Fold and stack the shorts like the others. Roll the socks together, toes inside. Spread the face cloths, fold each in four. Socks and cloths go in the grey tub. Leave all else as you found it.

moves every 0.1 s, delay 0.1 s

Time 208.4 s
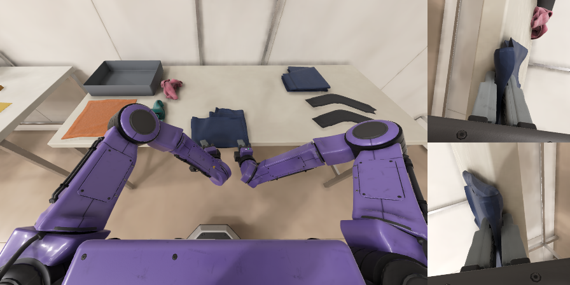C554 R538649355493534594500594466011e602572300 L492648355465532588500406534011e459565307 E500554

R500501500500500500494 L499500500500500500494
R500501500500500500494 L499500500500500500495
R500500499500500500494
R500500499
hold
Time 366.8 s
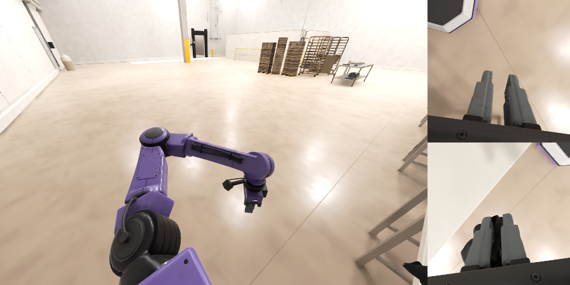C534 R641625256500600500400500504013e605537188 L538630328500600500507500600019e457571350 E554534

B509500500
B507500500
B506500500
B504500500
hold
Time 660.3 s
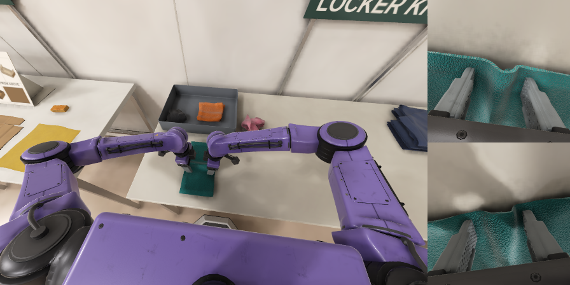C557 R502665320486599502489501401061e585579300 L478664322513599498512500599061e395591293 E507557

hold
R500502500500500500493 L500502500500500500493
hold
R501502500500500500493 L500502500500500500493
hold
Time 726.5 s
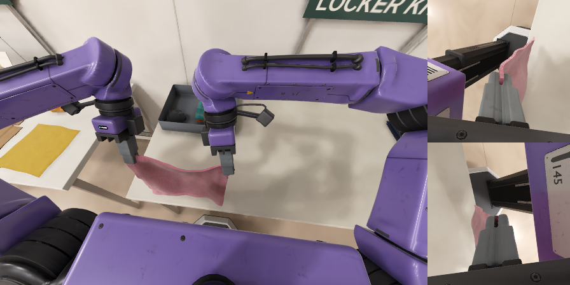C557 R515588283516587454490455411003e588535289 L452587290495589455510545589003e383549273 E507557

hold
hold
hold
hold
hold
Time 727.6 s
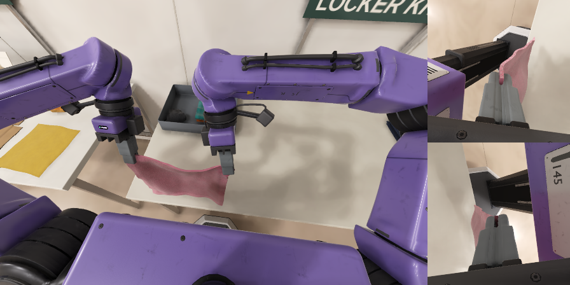C557 R515588283516587454490455411003e588535289 L452587290495589455510545589003e383549273 E507557

R500500494496500501500 L497502494495500500500
R499500492494500501500 L495503492494500501500
R499500492494500500500 L495504492494500501500
R499500493494500500500 L495506494495500501500
R500501496495500500500 L497508497496500501500
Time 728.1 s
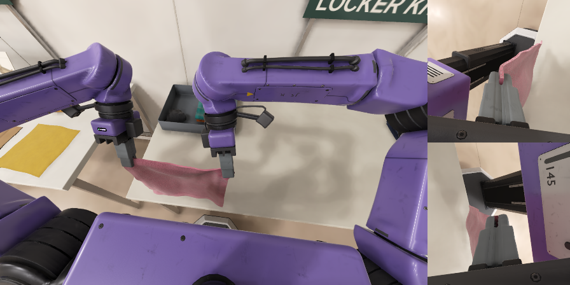C557 R515588281515584448490449414003e588536289 L450589288494586449510551585003e382551272 E507557

R500505500 L499510501
R501509504 L500511504498500500500
R501514508 L501514508
R502517511 L501516511
R502521515e500515508 L502520515
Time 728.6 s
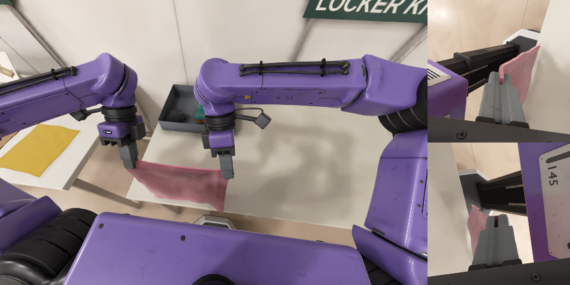C557 R515592282515583446490447416003e588538291 L450594290494584447510553584003e382552274 E507557

R502524519e500519510 L503523519
R503529527 L504528526e508508519
R504533535 L504532534
R505536541 L505536539
R506538544 L505538543
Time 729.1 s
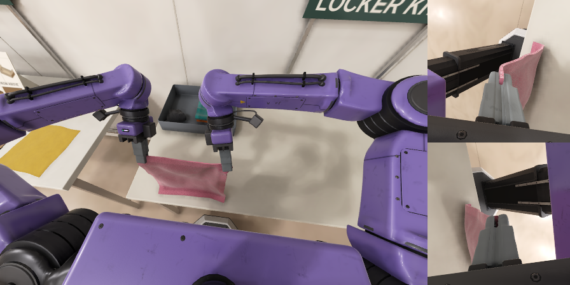C557 R516604294515582445490446416003e586547295 L451605301494584446510554584003e386555282 E507557

R506538543502500501500 L505538542502500500500
R506538541503500500500e492528510 L505538540504500500500
R505538539505500500500 L505537539506500499500
R505538538506500499500 L505537538506500499500
R504538539507500500500 L504537538507500499500
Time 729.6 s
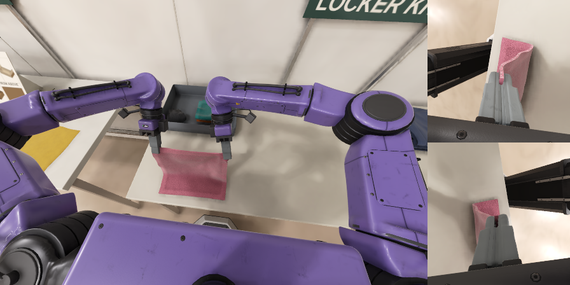C557 R518619311515584448490449414003e582558299 L453621317494586450510551586003e393558292 E507557

R504539539507500500500 L504538538507499499500e513518517
R504538539507499500500 L504538537507500499500e513519516
R505538538507500499500 L505537537507500499500e514521516
R505537537507500499500 L504536536507500499500e515517515
R505538536508500499500 L504536536508500499500e514517513
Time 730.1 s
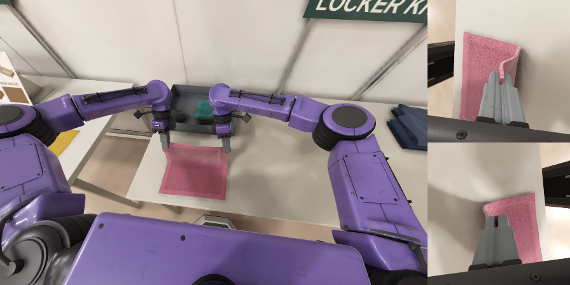C557 R520635326516588455490457410003e577568301 L455637332495590457510544589003e399566300 E507557

R504539537508500499500 L504537536509500499500e515518513
R504540538509500499500 L505538537509500499500
R504540539509500499500e478529499 L505539537509500499500
R505540538510500499500e477528499 L504538537510500499500
R504538536510500499500e476527497 L504535535510500499500
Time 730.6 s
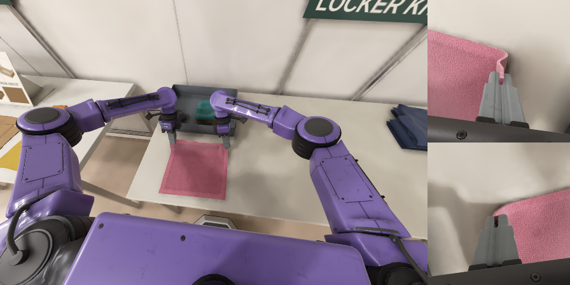C557 R522653343518592466489467406003e568580302 L457654348496595468511533594003e407574305 E507557

R504534533510500500500 L504532531510499499500
R502527527510499500500 L503526526510499498500
R502520521509499499500 L503520520509500498500
R501512513507499499500 L502511512507500499500
hold
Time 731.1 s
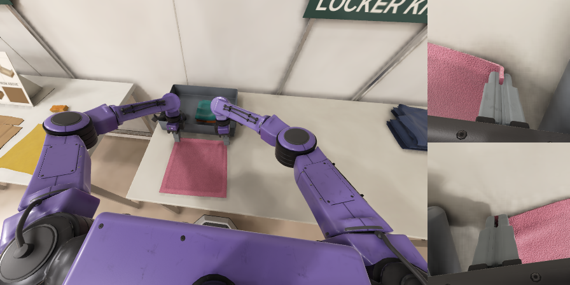C557 R523663352519595475489477403003e560586300 L458663357498597477511523597003e411579307 E507557

hold
hold
hold
R500500501503501501510 L500500502501500500510
R500500502505501502508 L500500502502500499508
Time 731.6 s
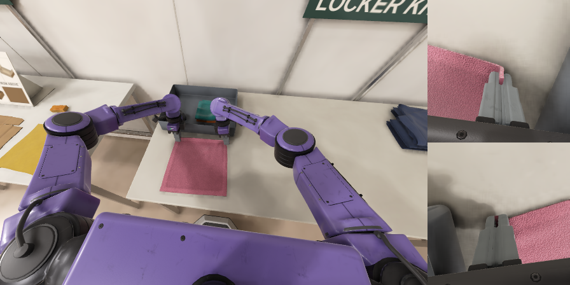C557 R523663353518596477489479403011e561586300 L458663358497598479511521597009e411579307 E507557

R501499503506501503500 L500500504503500499500
R501498503506501503505 L501499504503500499504
R501498503506501503500 L501499505503500500500
R500498504506500504500 L501499506503500500500
R501498506506500504500 L501499507504500500500
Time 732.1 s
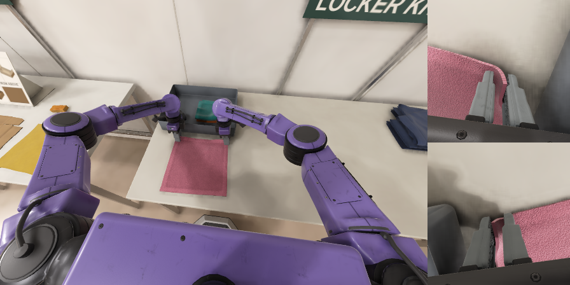C557 R523663354514598487489488401016e568584301 L458663360498599483511517598016e411579307 E507557

R501497507506500504503 L501498508506500499503
R501497508506500504500 L501498510507500499500
R501497508505501504503 L501497510507500499503
R501495507505501504500 L501496508507500499500
R500493504505501505505 L501493505506500499504e493500496
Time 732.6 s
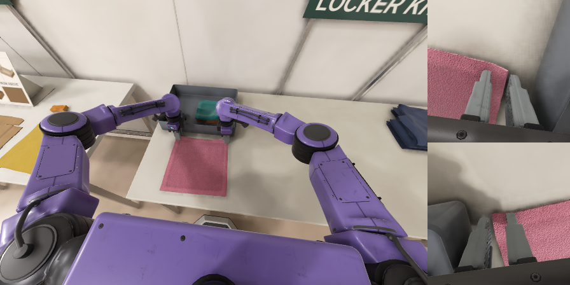C557 R524661357509599493489494401022e573582301 L458662363499600492511508599022e409578307 E507557

R500486501504500505500e520494498 L500487501506500500500
R499480496504500505504 L500481498505500500504
R499476494503501505500 L500477495505501500500
R500477491503503504500 L499477494504503499500
R500481488502507503500 L500481494502507499500
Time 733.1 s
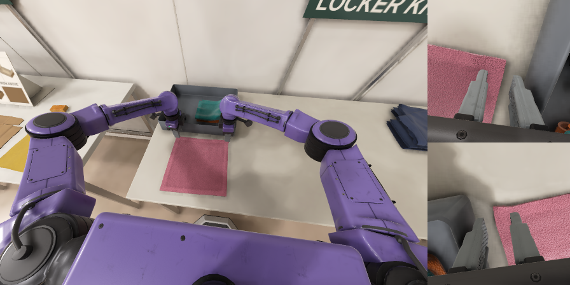C557 R523654356502600499488499401031e582578301 L458655363500600499512501599030e404575304 E507557

R500485485501510502500 L501485494501511500503
R499487481500513501500 L503488494500513500500
R500489477499514500503e515488496 L504489493500514500500
R500489473499515500500e516489496 L506490493499515500500
R500490469499515500500 L507490493500515500500
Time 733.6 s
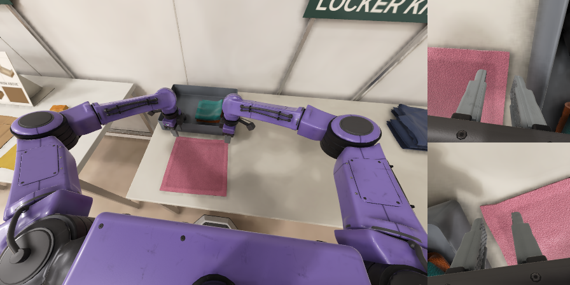C557 R523648347500600500469500405034e588573299 L460649360500600500531500595033e402573302 E507557

R500490467500515500500 L509490493500515500500
R500491465500515500500 L510491492500515500503
R500491464500515500500 L510491492500515500500e500500500
R500492464499515500503 L510492492500515500500e499501500
R501493464499515500500 L509493493500514500500
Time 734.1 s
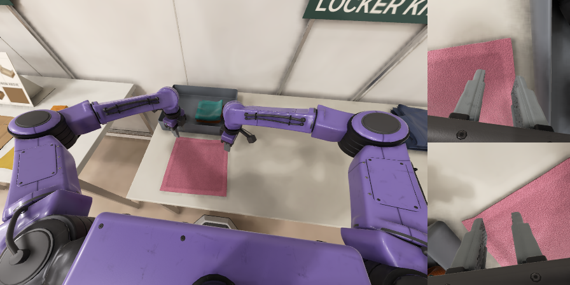C557 R523645334500600501451501413037e595566297 L463646357500600500549500587036e402572302 E507557

R501494465499515500500e510487494 L509494493500514500500
R501494466499514500500e510489494 L510494494500515500500
R501495468499514500500e507490495 L509495494500515500503
R500496471499514500500e507489495 L508496495500515500500
R500497474499515500503e504490496 L507497495499514500500
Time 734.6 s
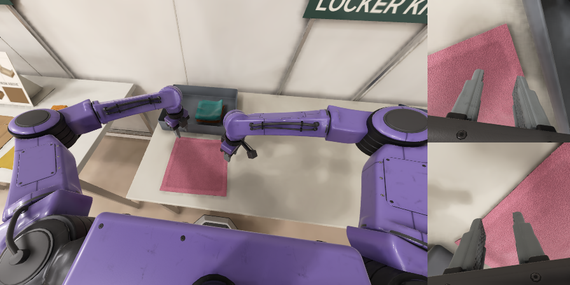C557 R524642319500600500432500426037e599561294 L467644354500600500568500573039e403572303 E507557

R500497478500515500500e502492497 L506498496499514500500
R501498482500514500500 L505498497500514500500
R501499489500510500500 L503499498500510500500
hold
R500500498
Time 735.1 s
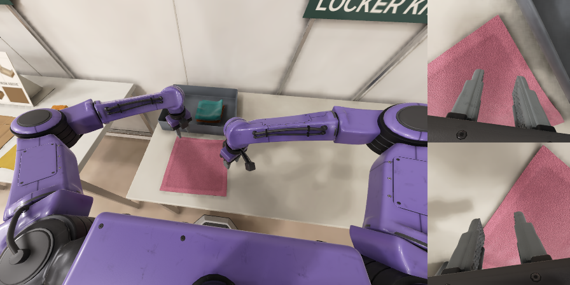C557 R524642314500600500422500438040e600558293 L469643353500600500578500563039e403572303 E507557

hold
hold
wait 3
R492501497500505500500 L504501500500505500500
R485503493500509500500 L508502501500510500500
R477505490500513500500 L511504501500514500500
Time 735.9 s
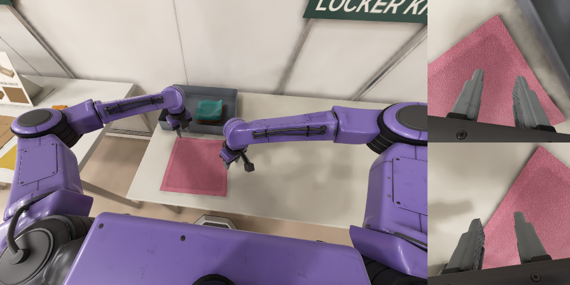C557 R522642313500600500419500441040e598557294 L470643353500600500581500559039e404572304 E507557

R473506488500514500500 L513505502500514500500
R469507487500515500500e470499511 L515506501500514500500
R467507485500515500500e467501511 L516507501500514500500
R465508484500515500500 L517508501500515500500
R465509484500514500500 L517509502501515500500
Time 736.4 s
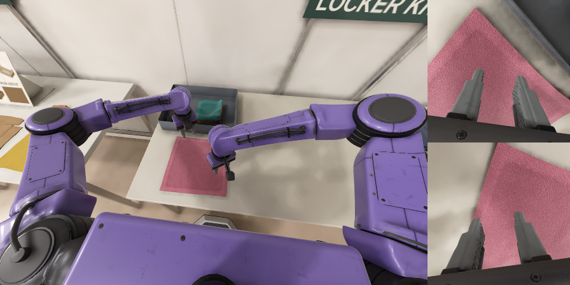C557 R510645307500600500409500459040e586556298 L476646354500600499591501541039e409574307 E507557

R464510484500514500500 L517509502501515500500e512509506
R464511484500514501500 L517510502501514499500e514511507
R465511484500515501500 L517511501500514500500e512511505
R466512484500515501500 L517511501500514500500
R468512485500515501500e466506502 L516511501500515500500
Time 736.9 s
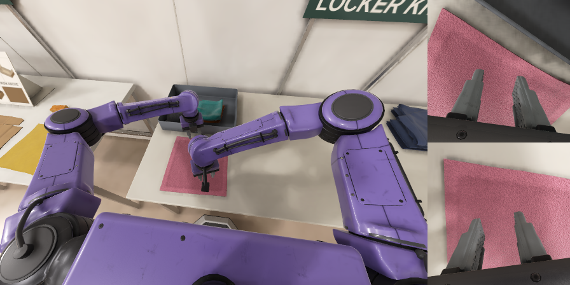C557 R495649301501600500402500479040e570557301 L483650355500600500598500522039e414578309 E507557

R470513486500514501500e469508501 L515511502500515500500
R474513488500514500500 L512512502500515499500
R477513490500514500500 L511512501500514499500
R482512492500515500500 L508512501500514500500
R487512493500514501500 L507512500501514500500
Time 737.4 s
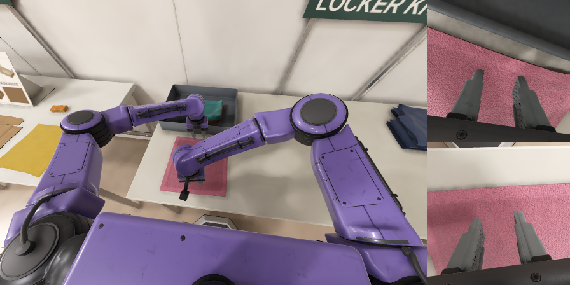C557 R484655296501600500400501499040e557559300 L488655355500600499600500501039e419581311 E507557

R492512496500511501500 L504513500501512500500
R496513498500508501500 L503513500500508500500
R498515499e496511501 L501514500500504500500
R500516500 L500516500500502500500
R500517500 L499517500
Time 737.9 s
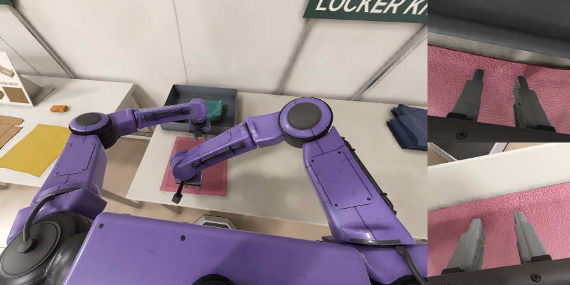C557 R482660295500600499401500511040e554562300 L489661356500600500599500489039e421584311 E507557

R500516500 L500516500
R500514500 L500513500e502509499
R500510500 L500511499
R500506500
hold
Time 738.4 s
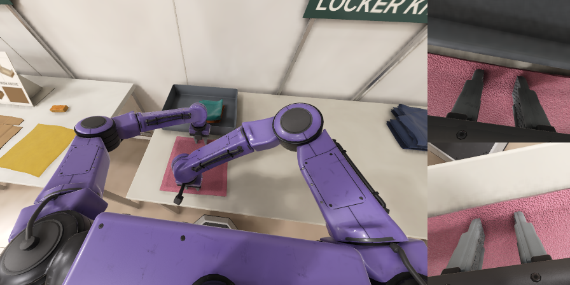C557 R482665295500600500401500511040e553565301 L489665356500600500599500489039e422587311 E507557

hold
hold
R501503500500500500495 L500503500500500500496
hold
hold
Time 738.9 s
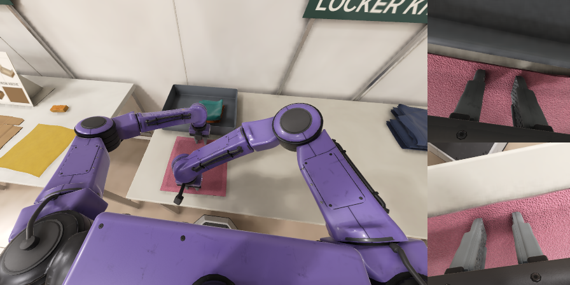C557 R482665295499600500401499511035e553565301 L489665356500600501599500489035e422587311 E507557

hold
R501502500500500499495 L500503500499500500495
hold
hold
hold
R500503500500500500496 L500503500500500500496
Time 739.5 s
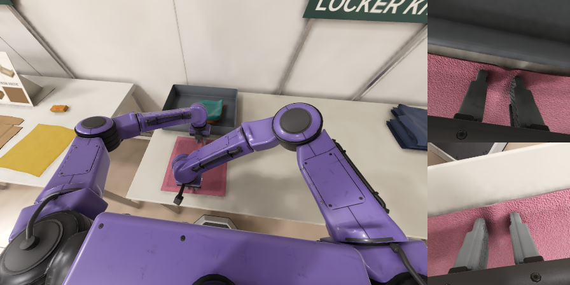C557 R482665295500600500401500511030e552565301 L489665356500600500599500489030e422587311 E507557

hold
R500503500500500500495 L499503500500500500495
hold
R501503500499500500495 L499503500499499500495
hold
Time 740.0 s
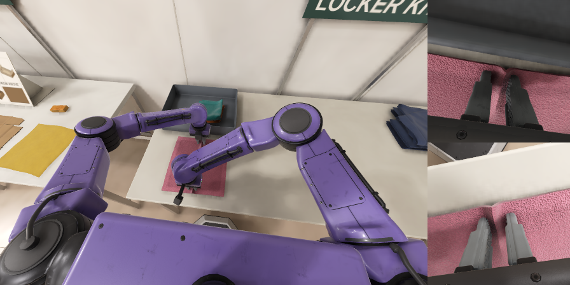C557 R482665295500600500401500511017e552565301 L489665356500600500599500488017e422587311 E507557

R501503500499500500496 L499504500500500500496
L499504500500500500500
R501502500500500500496 L499504500500500500496
hold
R501503501500500499497 L499503500499500501497
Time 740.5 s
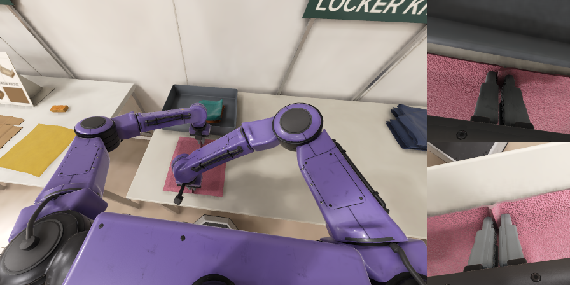C557 R482665295499600500401499511009e552565301 L489665356501600500599499489009e421587311 E507557

hold
hold
R500502501500500500500 L499504500500500500500
hold
R500502501500500500490
